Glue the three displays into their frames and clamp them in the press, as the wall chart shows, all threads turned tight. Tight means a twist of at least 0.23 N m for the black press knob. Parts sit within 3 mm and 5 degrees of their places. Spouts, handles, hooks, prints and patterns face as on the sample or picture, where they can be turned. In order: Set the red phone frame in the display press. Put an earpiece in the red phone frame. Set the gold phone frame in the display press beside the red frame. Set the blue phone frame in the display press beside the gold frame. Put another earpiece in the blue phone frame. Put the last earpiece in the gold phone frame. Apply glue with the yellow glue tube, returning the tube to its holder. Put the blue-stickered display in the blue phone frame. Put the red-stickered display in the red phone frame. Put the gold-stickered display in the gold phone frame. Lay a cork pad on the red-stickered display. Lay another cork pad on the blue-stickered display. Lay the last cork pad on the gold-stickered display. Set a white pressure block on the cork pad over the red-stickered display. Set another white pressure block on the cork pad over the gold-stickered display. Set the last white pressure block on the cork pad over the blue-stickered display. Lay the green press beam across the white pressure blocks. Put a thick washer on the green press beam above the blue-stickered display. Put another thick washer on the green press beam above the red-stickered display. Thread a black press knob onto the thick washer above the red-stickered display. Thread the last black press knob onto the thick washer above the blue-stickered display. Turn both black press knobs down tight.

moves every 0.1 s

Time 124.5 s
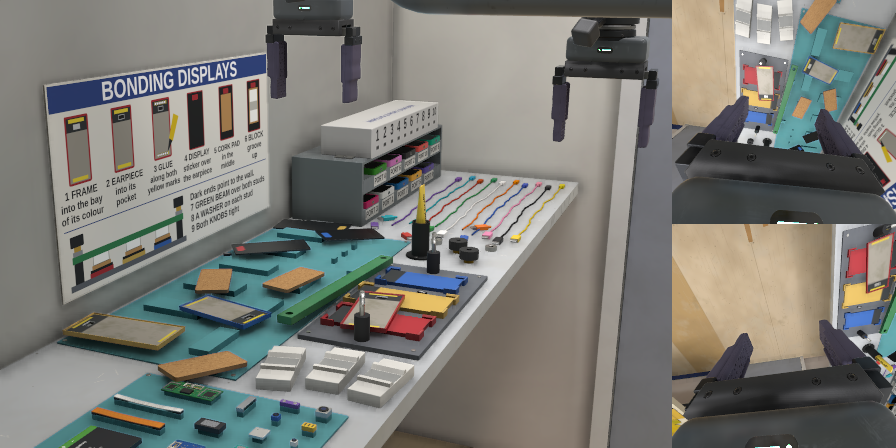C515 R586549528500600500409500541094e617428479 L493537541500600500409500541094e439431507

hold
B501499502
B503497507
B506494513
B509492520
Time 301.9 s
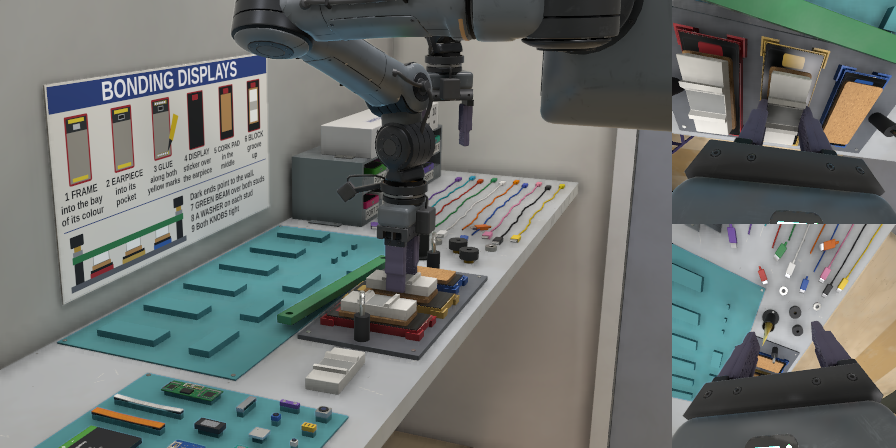C515 R549571643500600500598500520074e611485677 L526611566500600500541500591044e483508517

L500502500500500501509
hold
L501500500500500500500
hold
L500500501
hold
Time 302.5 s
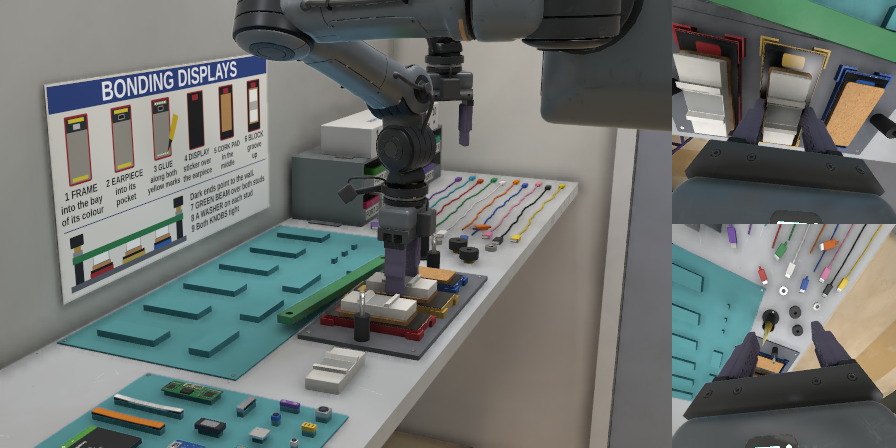C515 R549571643500600500598500520074e611485677 L526612566499600500541500591053e483509518

hold
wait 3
L500496500
L500490499
L499483497500502500500
L497477494500505500500e496480494
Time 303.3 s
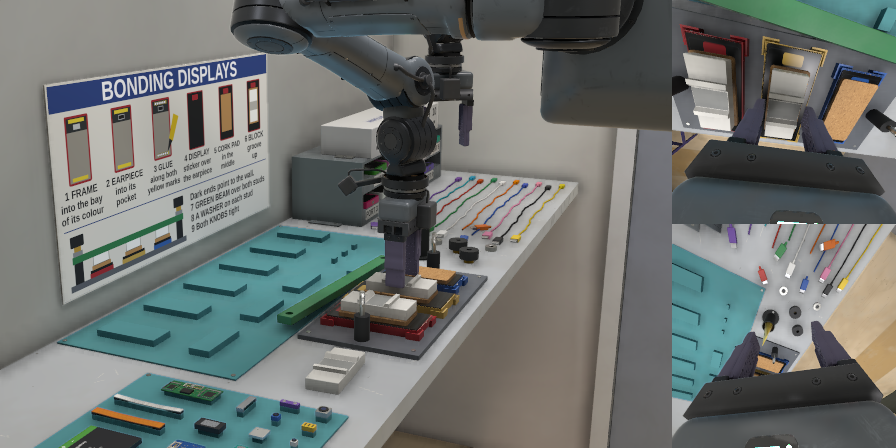C515 R549571643500600500598500520074e611485677 L526608566499600501542500591053e483506517

L493474484500512500500
L488475473499519500504
L484480463499525500500
L483486458500530500500
L482492455499532500500
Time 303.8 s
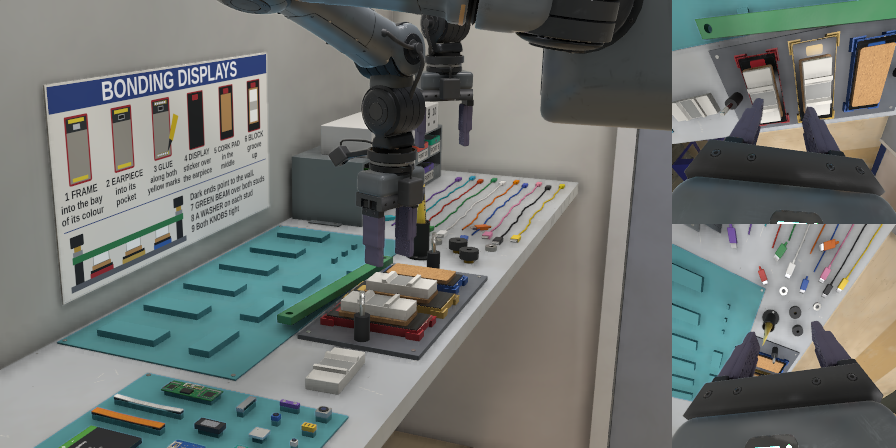C515 R549571643500600500598500520074e611485677 L519596550499600501574500567057e477493499

L481497454499533500500
L481501454500533499500e498491445
L481504454499532499500
L481507455499532500500
L482511457500532500500e508515440
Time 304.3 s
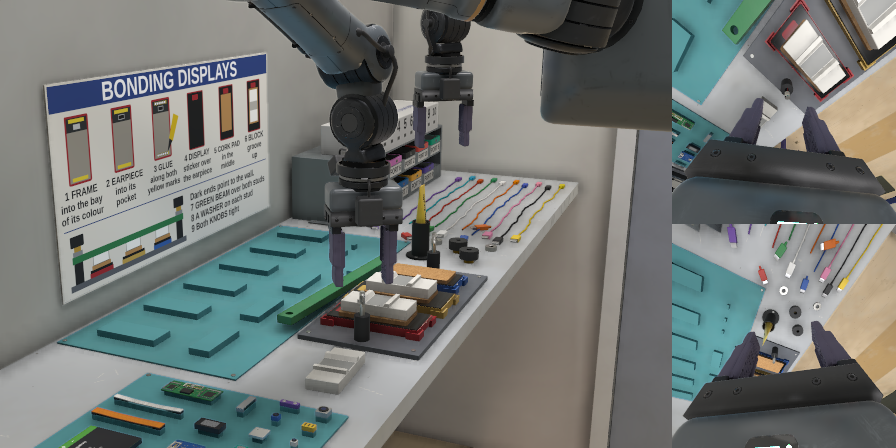C515 R549571643500600500598500520074e611485677 L509597524500600500599500512057e477490469

L483517458500531500500e512526439
L484521461500528500500e516528445
L487523471500521500500e514523461
L492523481499514500500e510523477
L496518490500508501500
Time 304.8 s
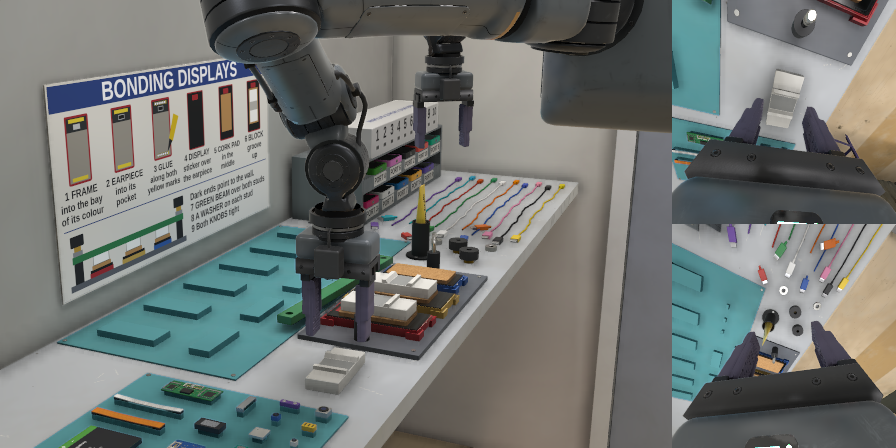C515 R549572643500600500598500520074e611485677 L501608506501600500594499467057e484504444

L499513496500504500500
L499507499500501500500
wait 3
L500500500
hold
hold
